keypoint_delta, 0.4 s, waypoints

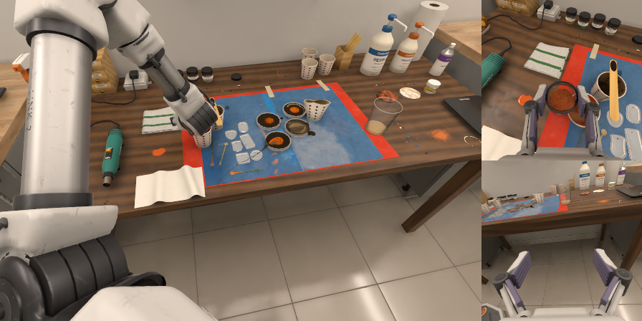R 587 561 181, -25 21 95, 97 12 23, 96. L -178 502 603, -37 60 71, 88 -1 47, 46. Camera 1387, 0 76 65, 100 0 0

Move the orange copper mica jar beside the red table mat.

R500500500500500500500500500 L468538450468502488484500479
